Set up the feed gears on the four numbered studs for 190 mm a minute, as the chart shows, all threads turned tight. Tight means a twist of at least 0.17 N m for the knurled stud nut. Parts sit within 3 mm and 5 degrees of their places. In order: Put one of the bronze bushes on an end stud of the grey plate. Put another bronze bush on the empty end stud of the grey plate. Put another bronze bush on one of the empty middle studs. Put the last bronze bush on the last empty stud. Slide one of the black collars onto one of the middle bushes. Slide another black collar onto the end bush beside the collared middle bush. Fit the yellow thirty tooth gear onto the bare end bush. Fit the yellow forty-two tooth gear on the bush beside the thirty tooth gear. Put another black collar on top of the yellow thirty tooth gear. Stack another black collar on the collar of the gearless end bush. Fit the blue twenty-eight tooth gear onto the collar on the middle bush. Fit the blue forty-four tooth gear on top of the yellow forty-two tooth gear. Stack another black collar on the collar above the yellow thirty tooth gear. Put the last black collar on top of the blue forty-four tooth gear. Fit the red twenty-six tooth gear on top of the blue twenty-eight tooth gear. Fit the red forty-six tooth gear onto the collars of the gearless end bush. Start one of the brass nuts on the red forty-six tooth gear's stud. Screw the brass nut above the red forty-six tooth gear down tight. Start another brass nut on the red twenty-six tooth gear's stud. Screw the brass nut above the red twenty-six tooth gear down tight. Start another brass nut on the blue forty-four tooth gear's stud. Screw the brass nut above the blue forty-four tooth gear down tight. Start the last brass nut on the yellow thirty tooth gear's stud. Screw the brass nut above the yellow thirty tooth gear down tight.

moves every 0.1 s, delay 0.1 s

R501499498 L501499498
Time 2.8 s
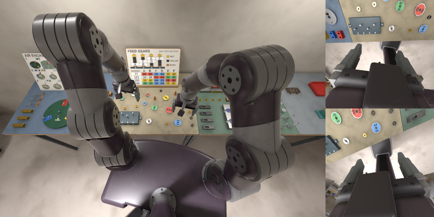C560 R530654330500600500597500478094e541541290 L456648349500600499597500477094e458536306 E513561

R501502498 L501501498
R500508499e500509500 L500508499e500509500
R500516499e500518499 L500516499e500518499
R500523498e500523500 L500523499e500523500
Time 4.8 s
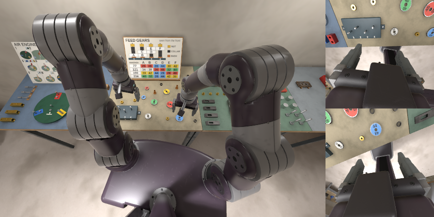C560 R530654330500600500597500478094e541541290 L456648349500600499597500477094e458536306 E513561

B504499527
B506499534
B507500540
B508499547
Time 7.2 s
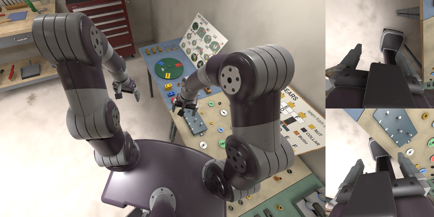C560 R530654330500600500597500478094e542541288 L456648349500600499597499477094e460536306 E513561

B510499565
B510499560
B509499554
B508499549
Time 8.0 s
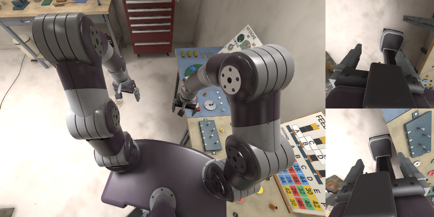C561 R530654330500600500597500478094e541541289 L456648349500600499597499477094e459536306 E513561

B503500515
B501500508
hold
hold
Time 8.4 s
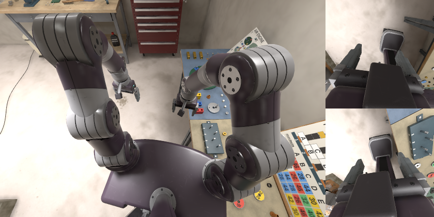C561 R530654330500600500597500478094e541541289 L456648349500600499597499477094e458536305 E513561

hold
hold
hold
E492499
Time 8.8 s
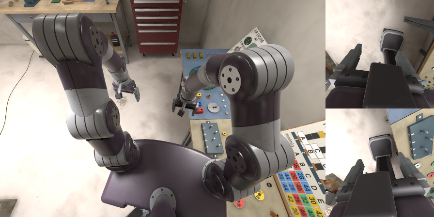C560 R530654330500600500597500478094e541541290 L456648349500600499597500477094e458536306 E513561

E473498
E444496
E411494
E382491
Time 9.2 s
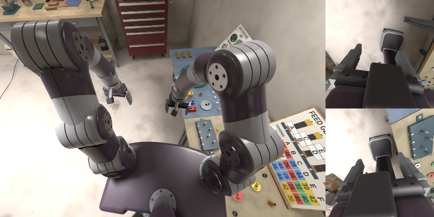C560 R516654333500600500600500491094e533542295 L441648342500600499600500490094e449536299 E505560

E358489
E343488
E337488
E341488
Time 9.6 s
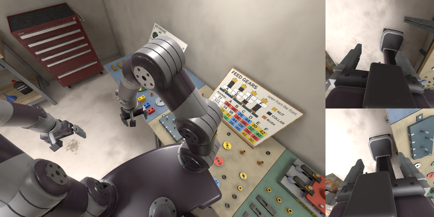C558 R466655328500600500592500540094e499542302 L395649299501600500592500539094e423537266 E476558

E354489
E376491
E404493
E439496
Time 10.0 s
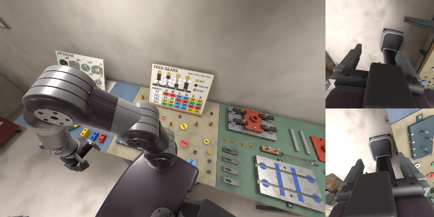C555 R412656283500600500545500589094e454543284 L376650216501600500546500589094e419538208 E437555

hold
hold
hold
hold
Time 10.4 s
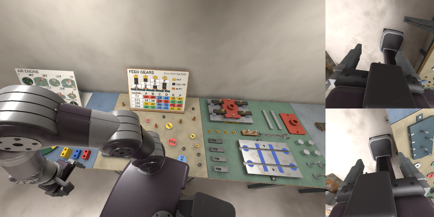C554 R405656268500600500531500595094e446544276 L379650197501600500532500595094e423538195 E428554

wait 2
R505502512
R509505526500500500494
R514509540
R517511549500501500486
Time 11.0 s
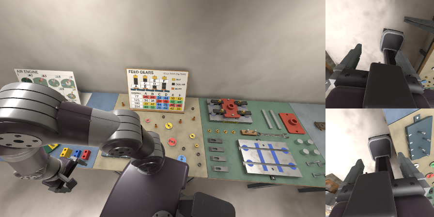C554 R407657273500600500531500595094e446543279 L380650196501600500531499595094e423538195 E428554

R521513553
R523513553501500501493
R526513551
R528513550501501500492
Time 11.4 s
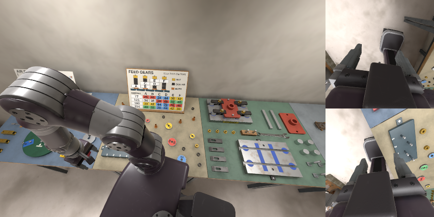C554 R414663293500600499531501595073e447544289 L380650196501600500531499595094e423538195 E428554

R531514548
R533515547502500500493
R535515545502500500500
R537514543501500500492
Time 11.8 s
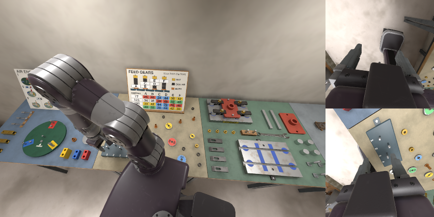C554 R425668311500600499532501595058e448546303 L379650196501600500531499595094e423538195 E428554

R539514542
R542515540501501499492
R543515537
R545515535502500500493
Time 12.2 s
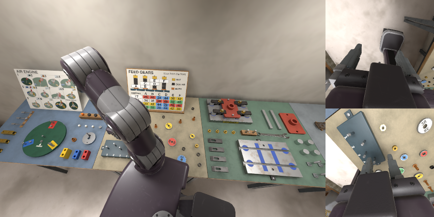C554 R442675330500600499533501595042e454551318 L379650196501600500531499595094e423538195 E428554

R547515533502500500500
R549515531
R550514528
R550514527e540515521 Le499500500
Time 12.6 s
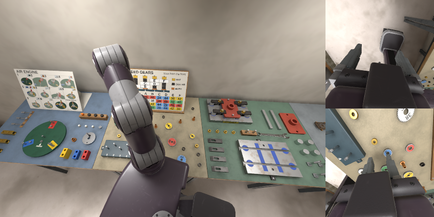C554 R461682343500600500533500594035e466556333 L379650196501600500531499595094e423538195 E428554

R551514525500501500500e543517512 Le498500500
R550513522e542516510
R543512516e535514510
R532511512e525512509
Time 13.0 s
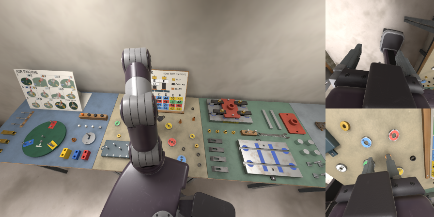C554 R482689353500600499534501594035e482563340 L379650196501600500531500595094e423538194 E428554

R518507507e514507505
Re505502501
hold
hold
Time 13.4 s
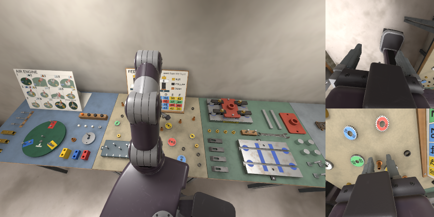C554 R490692356500600500534500594035e489566343 L379649196501600500531500595094e423537194 E428554

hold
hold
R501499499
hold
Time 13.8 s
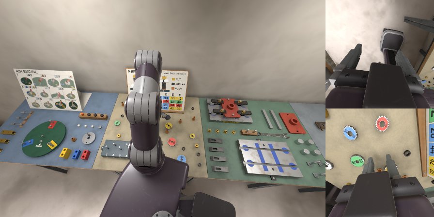C554 R490691356500600500534500594035e489566343 L379649196501600500531500595094e423537195 E428554

hold
hold
R489495498500501500500
R475492498
R461492500500502500500
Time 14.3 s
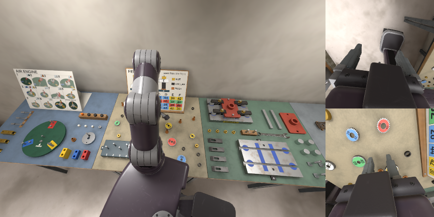C554 R487690356500600500535500594035e488565342 L379649196501600500531500595094e423537194 E428554

R451493502500502500500
R446493505500502500500
R446494509500502501500
R447495514500502501500
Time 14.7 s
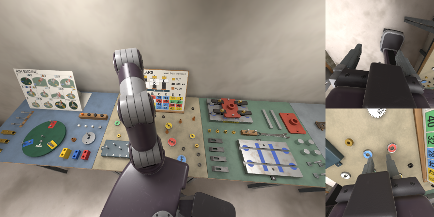C554 R468687358501600500537499593035e473563340 L379649196501600500531500595094e423537195 E428554

R449496518500502501500
R451496524500502501500
R454497529500502501500
R458498534500502501500
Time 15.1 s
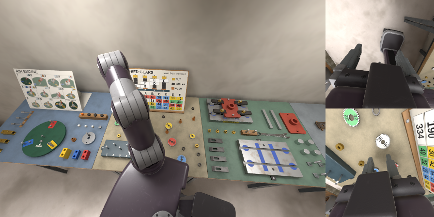C554 R447686367501600500540499592035e460565339 L379649196501600500531500595094e423537195 E428554

R461499538500502501500
R466500543500502501500
R470501546500502501500
R475503548500502501500
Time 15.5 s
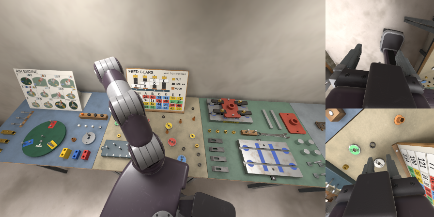C554 R433686381501600499542500591035e453574344 L380649196501600500531500595094e423537195 E428554

R479505548501502501500
R485509540501502501500
R490510528501502501500
R495507514
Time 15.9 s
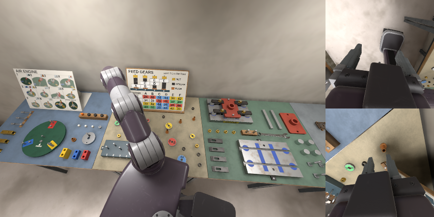C554 R424689401501600499545501589035e450590351 L380649196501600500531500595094e424537194 E428554

hold
R501499500
hold
hold
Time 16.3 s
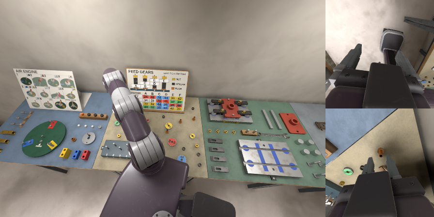C554 R423690404500600499546500589035e450596353 L380649196501600500531500595094e424537194 E428554

hold
R501514500
R501527501
R501526500
R501515500
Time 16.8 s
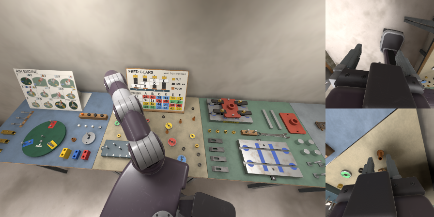C554 R423696405500600499546500589035e450601354 L380649196501600500531500595094e423537194 E428554

hold
hold
hold
R501499499500500500465
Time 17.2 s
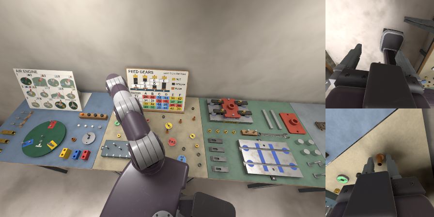C554 R423700405500600499546500589035e450604354 L380649196501600500531500595094e424537194 E428554

hold
hold
R500499499
hold
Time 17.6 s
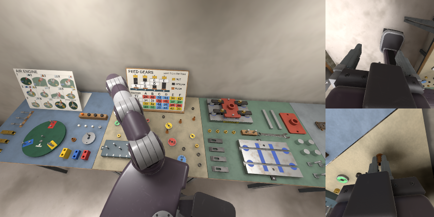C554 R423700405500600499546500589012e450605354 L380649196501600500531500595094e424537194 E428554

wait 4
R501499498
hold
hold
hold
R500495487
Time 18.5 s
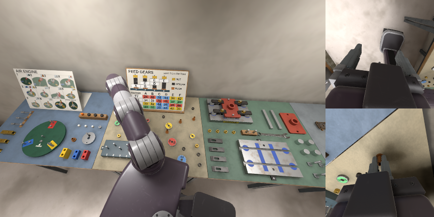C554 R423700405500600499546500589012e449605354 L380649196501600500531500595094e424537194 E428554

R499491473
R499485459
R499483450
R498482446
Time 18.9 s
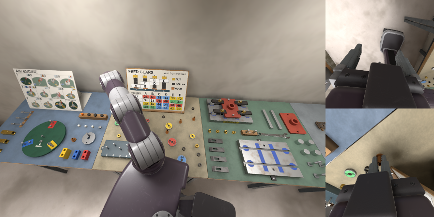C554 R423697393500600500546500589012e448594350 L380649196501600500531500595094e424537194 E428554

R498482446
R498483446
R498484445
R498484445
